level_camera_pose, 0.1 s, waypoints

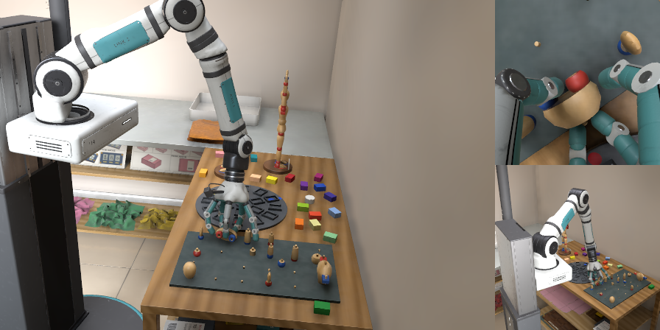R -8 762 1196, -6 94 -34, 14 34 93, 37, tips 0 -35 147, 43 -14 146, 13 18 147, -13 18 147, -86 -28 146. Base. Camera 790, 3 41 91, 100 -6 0
R498691549494594466514534593037t500500500i500500500m500500500r500500500l500500500 B500500500

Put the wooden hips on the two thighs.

R498691549494594466514534593031t500506501i496501501m498497500r502497500 B499500500
